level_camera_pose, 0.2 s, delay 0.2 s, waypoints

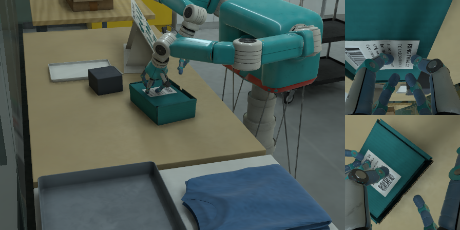R 13 676 1777, -39 92 -7, 87 39 31, 58, tips 0 -36 123, 96 0 109, 0 36 123, -95 0 110. L -65 728 1686, -26 89 39, -33 30 -90, 28, tips 0 27 127, 28 0 127, 0 -15 123, -15 0 123. Base. Camera 1629, 1 45 89, 100 -2 0
R503669694461592493587539531058t500500500i500500500m500500500r500500500 L484682672474589539467530410028t500500500i500500500m500500500r500500500 B500500500

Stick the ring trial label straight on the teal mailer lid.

R496662716466593483593535509060t500499500m500501500r499500499 L490684675475589539467530410018t500490497i488500497r500500499
